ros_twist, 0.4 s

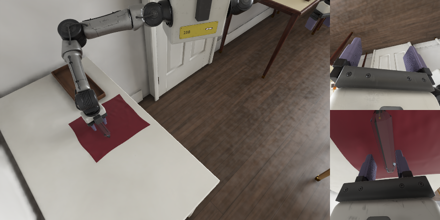R 383 -592 47, 0 0 -100, -42 91 0, 44. L 288 533 313, 0 0 -100, 0 -100 0, 94. Base. Camera 980 -432 860, -58 16 -80, 27 96 0

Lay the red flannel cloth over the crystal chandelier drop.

right_twist: {linear: {x: 0.071, y: -0.145, z: -0.016}, angular: {x: 0.00, y: 0.00, z: 0.00}}
right_gripper: {position: 0.044}
left_twist: {linear: {x: 0.000, y: 0.000, z: 0.000}, angular: {x: 0.00, y: 0.00, z: 0.00}}
left_gripper: {position: 0.094}
cmd_vel: {linear: {x: 0.000, y: 0.000}, angular: {z: 0.000}}
